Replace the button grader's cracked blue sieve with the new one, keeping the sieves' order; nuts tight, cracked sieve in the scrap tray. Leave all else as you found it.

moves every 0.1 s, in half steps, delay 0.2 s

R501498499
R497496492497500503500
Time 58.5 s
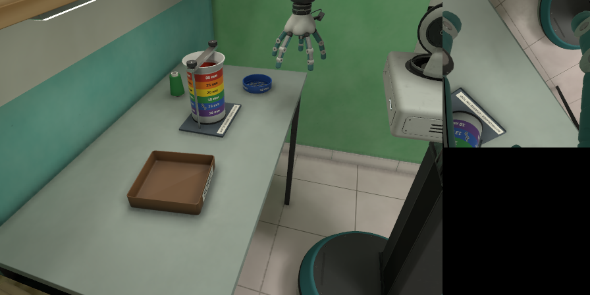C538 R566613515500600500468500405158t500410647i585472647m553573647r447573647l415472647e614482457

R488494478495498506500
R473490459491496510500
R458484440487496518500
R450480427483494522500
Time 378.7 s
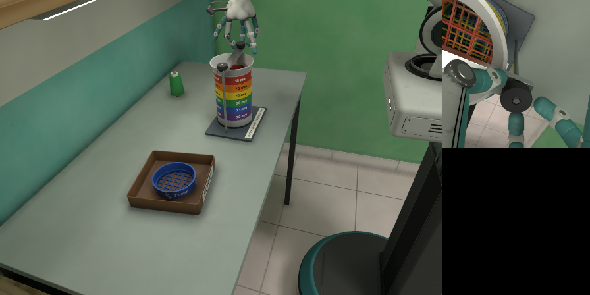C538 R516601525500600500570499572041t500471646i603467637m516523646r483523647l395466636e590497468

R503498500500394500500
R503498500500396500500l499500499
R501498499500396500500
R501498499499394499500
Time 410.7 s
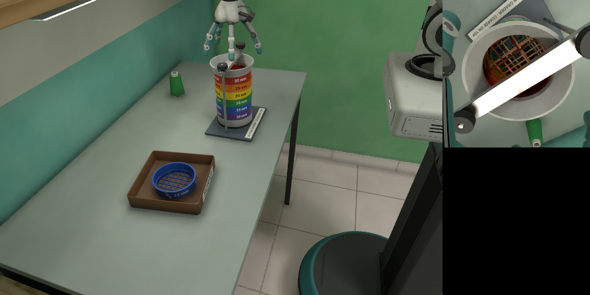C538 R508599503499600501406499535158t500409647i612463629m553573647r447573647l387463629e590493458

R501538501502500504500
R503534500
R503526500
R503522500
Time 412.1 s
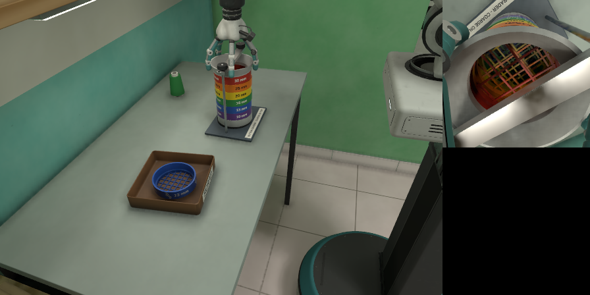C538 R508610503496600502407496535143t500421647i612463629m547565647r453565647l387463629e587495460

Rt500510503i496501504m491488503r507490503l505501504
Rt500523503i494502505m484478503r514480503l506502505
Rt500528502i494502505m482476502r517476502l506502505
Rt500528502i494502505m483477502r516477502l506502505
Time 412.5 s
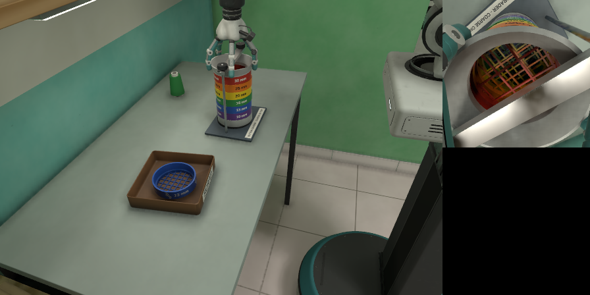C538 R508610503497600501407496535140t500422647i611464631m546563647r454563647l389464631e587496460

Ri494502505l506502505
Ri494502505l506502504
Ri494502504l506502504
R504498501500500503500i497501502m484477502l506502504
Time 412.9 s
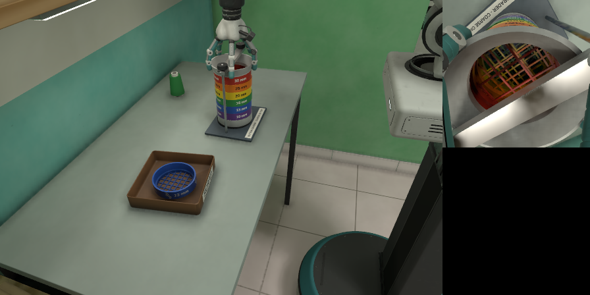C538 R508610503497600501407496535139t500422648i603466637m545563647r455562647l397466637e587496460

Ri498501501l507502504
Ri497501502l507502504
Ri496501502l507502504
R503494500
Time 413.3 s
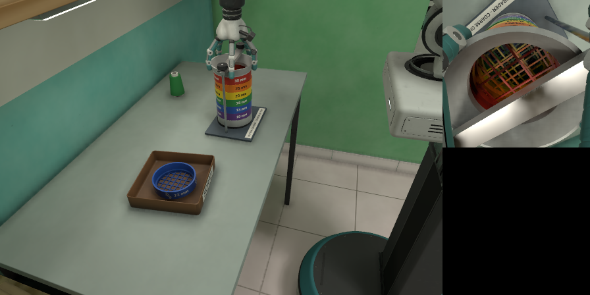C538 R508610503496600501407496535139t500423648i599468641m546563647r455562647l404469642e587495460

R503490500i497501501l504501502
R503486500i497501502
R504482501i496502502
R504480501
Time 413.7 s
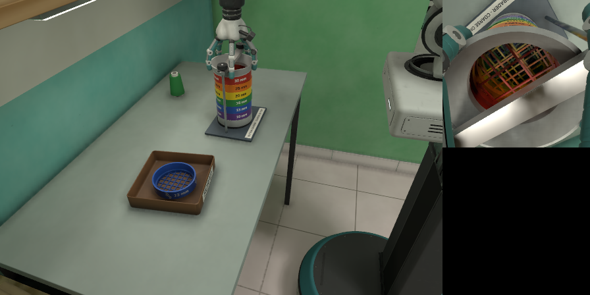C538 R508610503497600501407496535138t500424648i594469643m545563647r455562647l410471645e587495460

R503476500
R501476501i498501501
hold
hold
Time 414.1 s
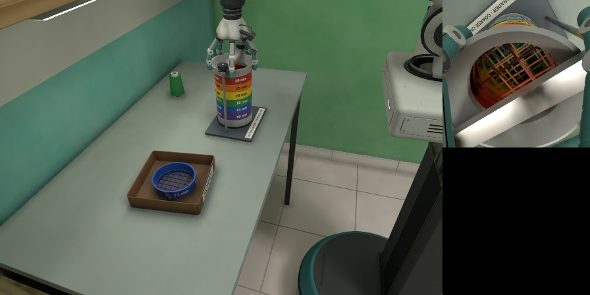C538 R508610503496600501407496535138t500423648i590471645m546562647r455562647l411471645e588495459

R496476504
R490474505
R486474506
R485476505
R486460503
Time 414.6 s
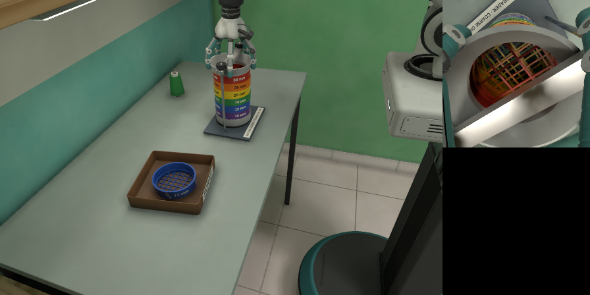C538 R506609505496600502407495535138t500422648i589471645m545562647r455562647l411471645e587496460

R487460505
R486468506
R487482505
R493482505
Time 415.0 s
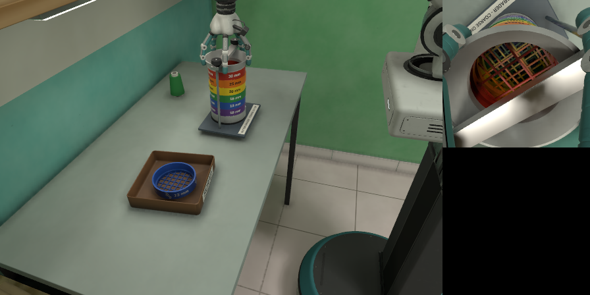C538 R502606506495600502407495535138t500422648i589471645m546562648r455562647l411471645e586497460

hold
hold
hold
hold
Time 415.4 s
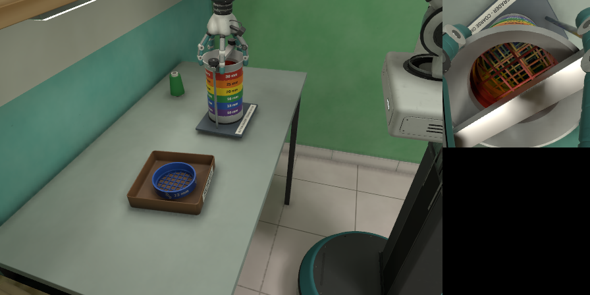C538 R501607506495600502407495535138t500422648i589471645m546562648r455562647l411471645e585498461

R501480499500500497500
hold
R500482500
R494486503
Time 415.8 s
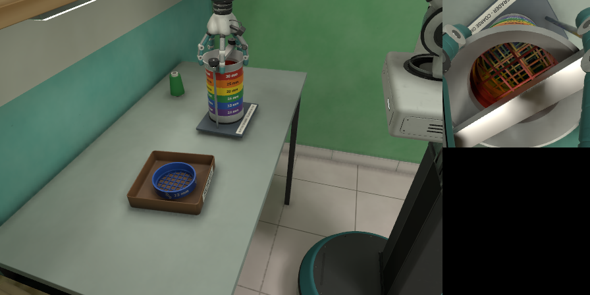C538 R501607506496600502407496535138t500422648i589471645m546562648r455562647l411471645e584498461

R487490505
R483490506
R479484508
R478480507
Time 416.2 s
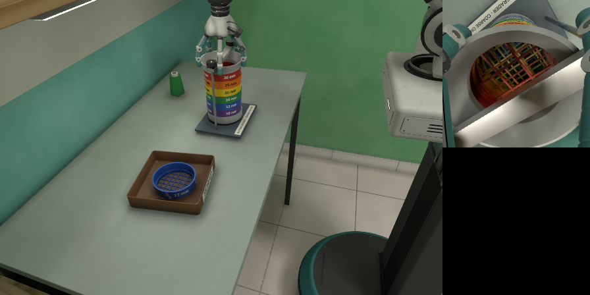C538 R498609508497600501407496535138t500422648i589471645m546562648r455562647l411471645e582501462

R478478507
R478478509
R478478509
R476478508
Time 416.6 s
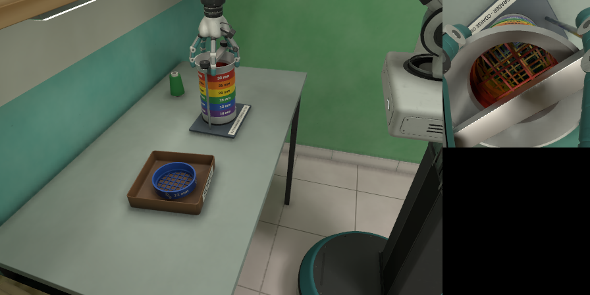C538 R493609509496600502407496535138t500422648i589471645m546562648r455562647l411471645e579504463

R476478508
R479480508
R487482505
R496486502
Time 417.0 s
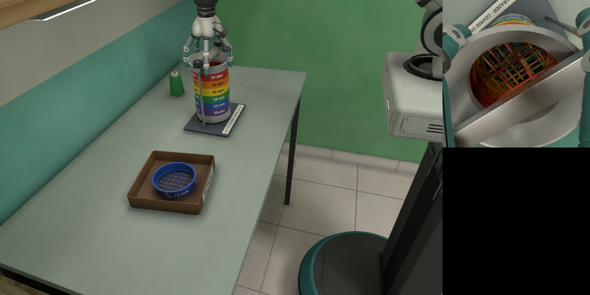C538 R487609511496600502407496535138t500422648i589471645m546562648r455562647l411471645e575508465

R501488499
R503492500
R503496500
R503500500
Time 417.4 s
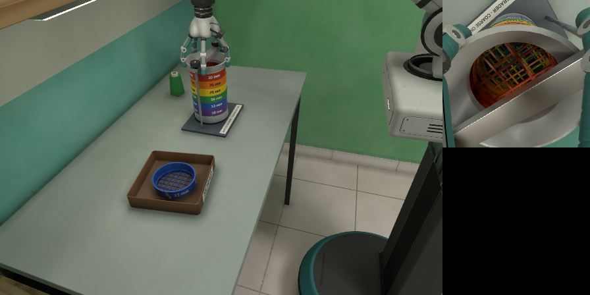C538 R486610512497600501407496535138t500422648i589471645m545562648r455562647l411471645e573511466

R504500498
hold
hold
R503480500500500500500
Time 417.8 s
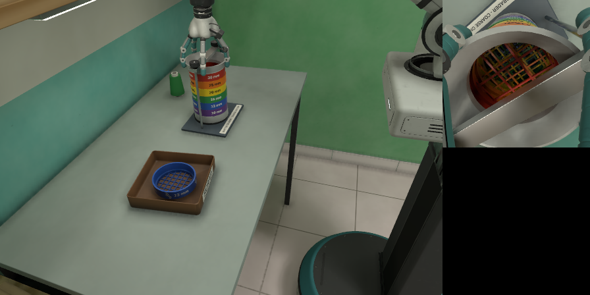C538 R485610512497600501407497535138t500423648i589471645m545562647r455562647l411471645e572512466

hold
hold
hold
R504478498500500500500
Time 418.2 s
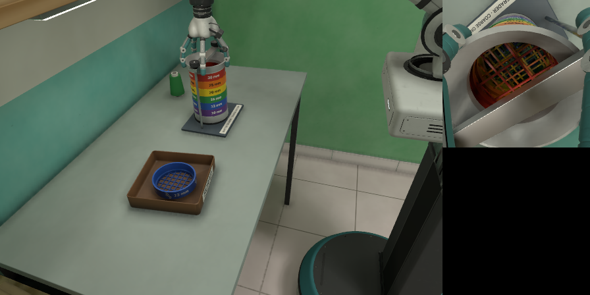C538 R485610512497600501407497535138t500422648i589471645m546562648r455562647l411471645e572512466

hold
hold
hold
R504478498
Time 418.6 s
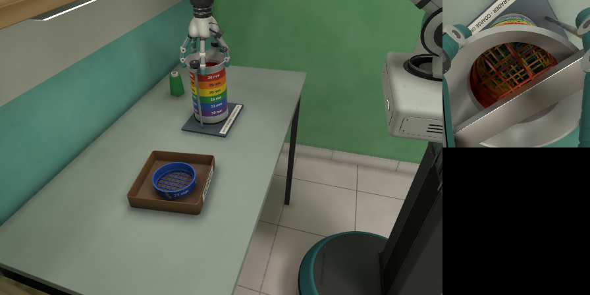C538 R485610512497600501407497535138t500422648i589471645m546562648r455562647l411471645e573511466

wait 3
Rt500527501m484479501r516479501
R504498498t500513502m492490502r507490502
Rt500499500m500500501r500500501
Rm500501500r499500500
Rr500499500
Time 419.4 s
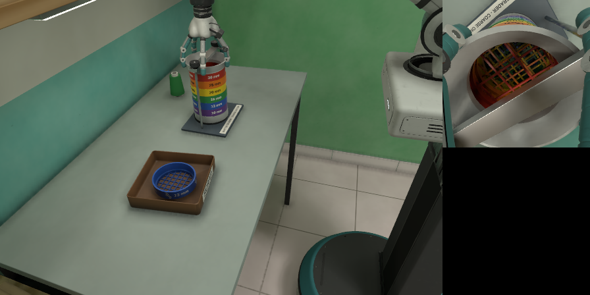C538 R485610512497600501407497535139t500422648i589471645m546562647r455563647l411471645e573511466

Rt500500501m500499500r500499500
Rt500499500m500500501r500500501
Rt500495501i503499499m503504501r498504501l497499499
Rt500491499i513496493m506508500r495507500l488496493
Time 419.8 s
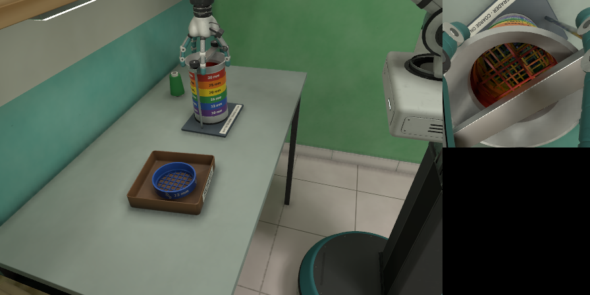C538 R485609512497600501407497535145t500419648i589471645m547565647r452565647l411471645e572512466

R503500500t500493499i516494490m505507499r495507499l485495491
Ri515495489r497503499l487496492
R503504500i511496491l488496491
R503510500500500503500i508497493l492498493
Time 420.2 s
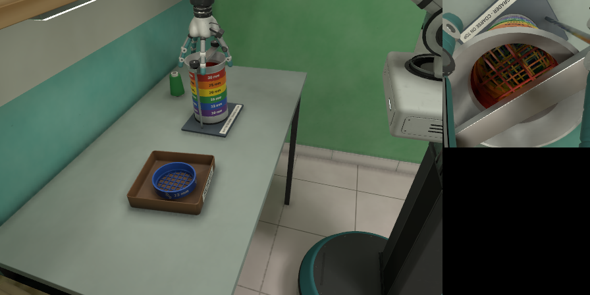C538 R485610512497600501407497535158t500411647i604466637m553573647r447573647l397466637e572512466

hold
R503496503500500503500l496499496
Rt500499499i502500499l498499498
Ri501500499l495498495
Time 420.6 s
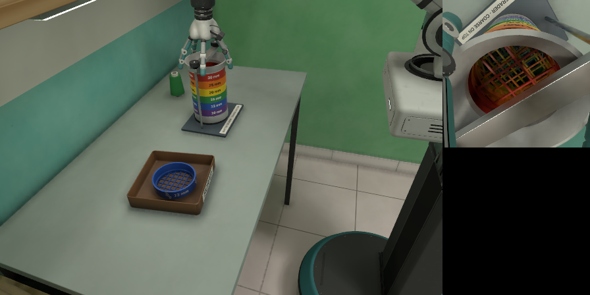C538 R485611512496600501407496535158t500411647i611464630m553573647r447572647l392465634e572512466

hold
Ri501500499l497499498
R503496500i503499497
R504494498503500506500l496499496
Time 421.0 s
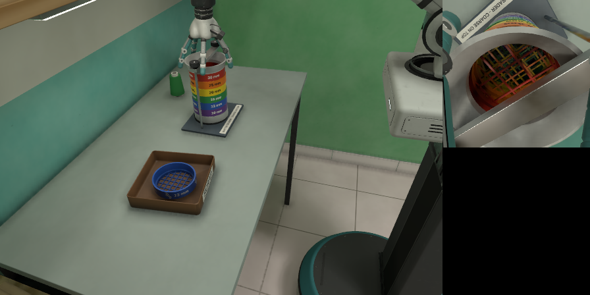C538 R485611512496600501407495535158t500410646i610464632m553573647r447572647l391464633e573512466

R506492500506498517500l497499497
R510488498510498525500
R515480498511500529500
R524478492510500528500
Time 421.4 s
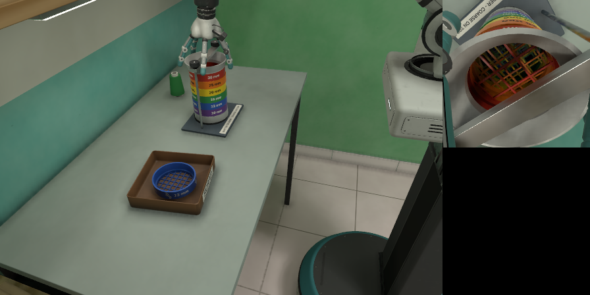C538 R485610512488599505407487534158t500410646i612464630m553573647r447573647l388463629e575508465

R534476490508500524500
R549480485505500518500
R566484479
R574488473
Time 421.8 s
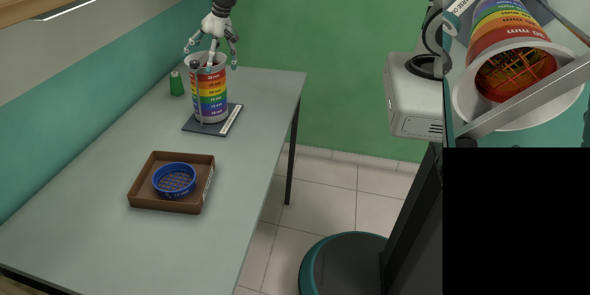C538 R490605510469594512412467533158t500410646i612464630m553573647r447573647l387463629e586497460

R577488473500500500500
R578490474
R579490472
R578490474500500497500
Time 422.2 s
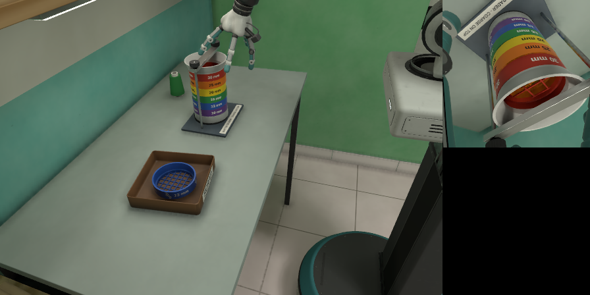C538 R508603504466593512413464532158t500410646i612464630m553573647r447573647l387463629e601486453

R574490476
R560492479
R543494485499500499500
R525496493
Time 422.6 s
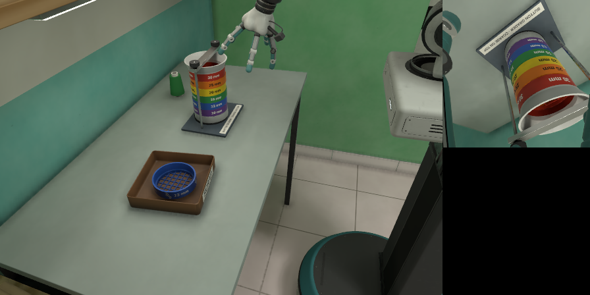C538 R522601499467594513412465532158t500410646i612464630m553573647r447573647l387463629e610481448

R510498498
hold
hold
hold
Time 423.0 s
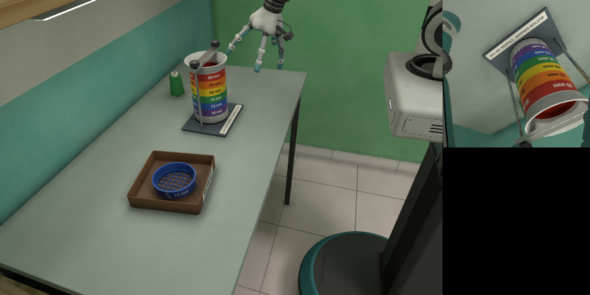C538 R526601497467594512412465533158t500410646i612464630m553573647r447573647l387463629e615480446

hold
hold
hold
hold
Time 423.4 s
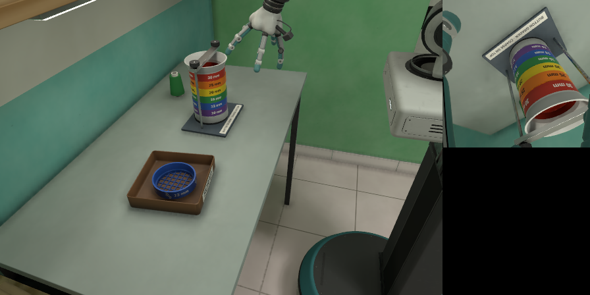C538 R526601497468594512412465533158t500410646i612464630m553573647r447573647l387463629e615480446

hold
hold
hold
hold
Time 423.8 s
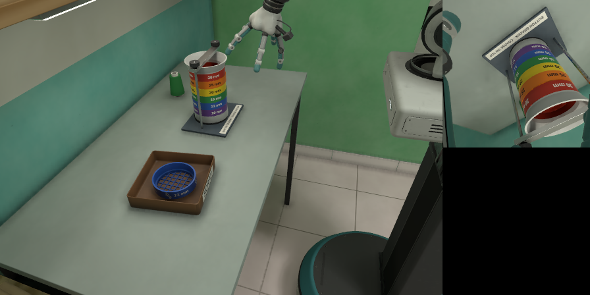C538 R526601497468594512412465533158t500410646i612464630m553573647r447573647l387463629e615480446

done
